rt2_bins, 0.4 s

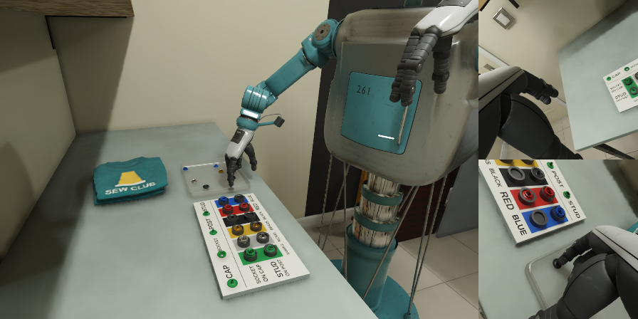R 427 -202 38, -21 -3 -98, 97 15 -21, 54, tips 15 0 125, 15 94 126, 6 43 74. L 398 222 349, 0 0 -100, -100 0 0, 96, tips 15 12 123, 21 -106 124, 4 -106 125. Base. Camera 866 431 429, -51 -76 -41, -83 56 0

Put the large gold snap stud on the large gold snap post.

0 128 128 133 128 128 128 112 128 128 128 128 128 128 128 128 128 128 128 128 128 128 128 0 128 128 128 128 128 128 128 128 128 128 128 128
